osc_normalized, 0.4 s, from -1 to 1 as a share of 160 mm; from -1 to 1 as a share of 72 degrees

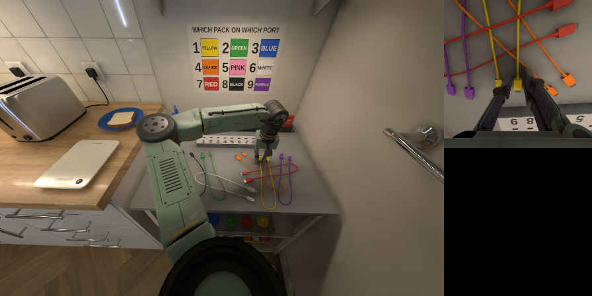R 689 -171 22, 9 -1 -100, 10 100 0, 23. Base. Head 1 45. Camera 237 1 529, 71 1 -70, 1 -100 0

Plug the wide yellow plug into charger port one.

[0.006, 0.000, -0.012, 0.010, 0.056, 0.000, 0.62, 0.000, 0.000, 0.000, 0.000, 0.000]
